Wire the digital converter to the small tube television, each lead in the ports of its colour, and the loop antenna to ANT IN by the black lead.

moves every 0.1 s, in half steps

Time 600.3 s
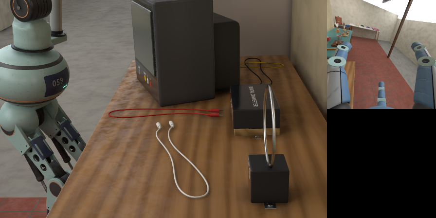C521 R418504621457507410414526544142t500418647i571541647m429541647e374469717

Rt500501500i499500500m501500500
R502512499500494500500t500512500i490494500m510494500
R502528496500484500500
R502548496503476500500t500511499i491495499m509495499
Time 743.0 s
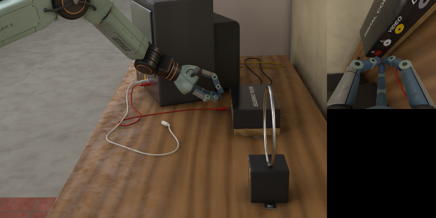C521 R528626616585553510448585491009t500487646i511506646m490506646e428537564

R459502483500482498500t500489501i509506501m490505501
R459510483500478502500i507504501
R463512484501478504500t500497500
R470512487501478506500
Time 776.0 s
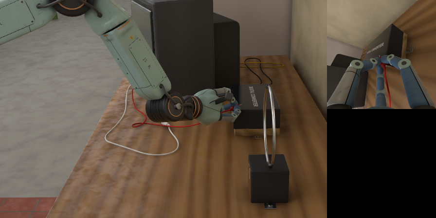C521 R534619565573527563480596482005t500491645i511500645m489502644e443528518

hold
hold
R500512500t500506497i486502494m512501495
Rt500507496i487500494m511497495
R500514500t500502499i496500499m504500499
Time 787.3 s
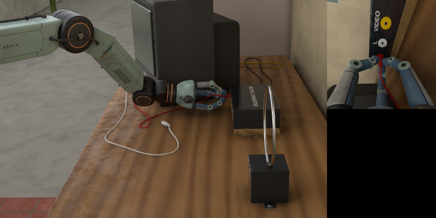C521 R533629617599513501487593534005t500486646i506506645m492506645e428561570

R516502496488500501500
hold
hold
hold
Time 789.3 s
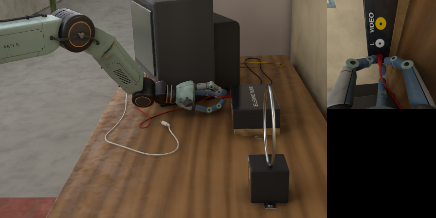C521 R532630617599513503487588545019t500480646i513510646m487510645e428560570

Rt500498500
hold
hold
R492484492t500500501i502500500m498500500
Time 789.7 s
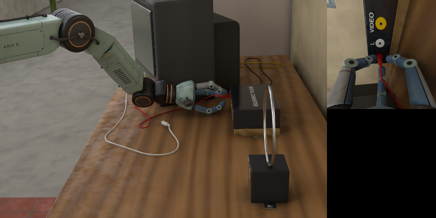C521 R532629616599513503487588545025t500479646i517511646m483511646e428560570

R482468486t500499500
R477452483499498502500t500499500
R478450485494494510500
R483460488488490519500
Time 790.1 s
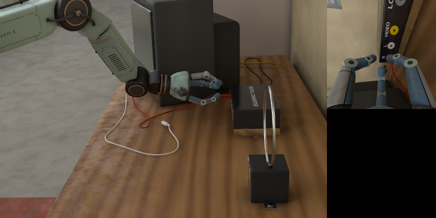C521 R527620613598518505482589542028t500478646i519511646m481511646e427545568

R489476488486486526500
R493490489482482529500
R493494489480480529500
R489496488482478527500
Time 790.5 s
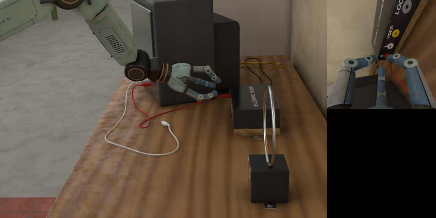C521 R525618611591538514459587526028t500478646i519511646m481511646e427530562

R489496488481476525500
R490498486481476523500
R491500488481474523500
R491500488480472521500
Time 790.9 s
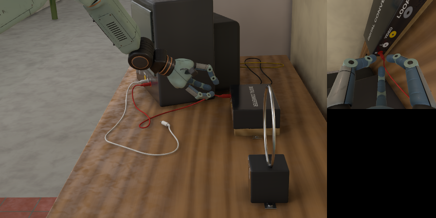C521 R522618609580555524442581504028t500478646i519511646m481511646e427521555

R491498488481470517500
R492498485481470517500
R493498487483468514500
R493496487484466512500
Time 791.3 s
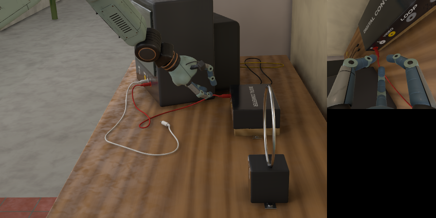C521 R520618606566567533436574479028t500478646i519511646m481511646e428516549

R490498486484466512500
R493498489488472509500
R494500493491482506500
hold
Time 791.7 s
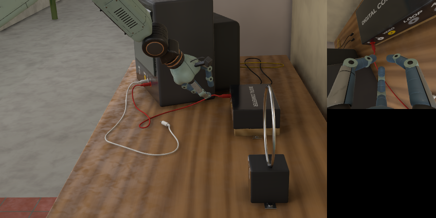C521 R518618604556574537437568462028t500478646i519511646m481511646e428514545

R500500500500498500500
hold
hold
R492504502497490503500
R485508506494478508500
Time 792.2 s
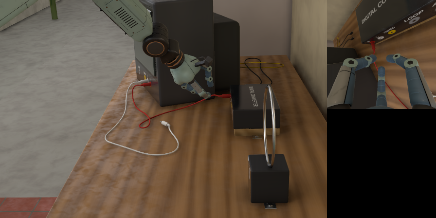C521 R518619604554575538438566459028t500478646i519511646m481511646e429514544

R485508506492470508500
R485504508491466506500
R487502505491464504500
R490500500491462504500
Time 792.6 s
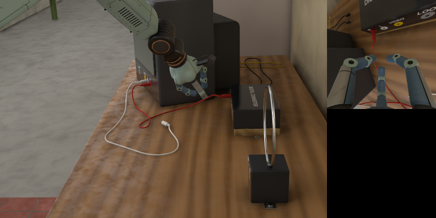C521 R514620606541580545447560441028t500478646i519511646m481511646e430515543

R493498496493462504500
R492498494492462502500
R493498489492462502500
R492500483492460502500
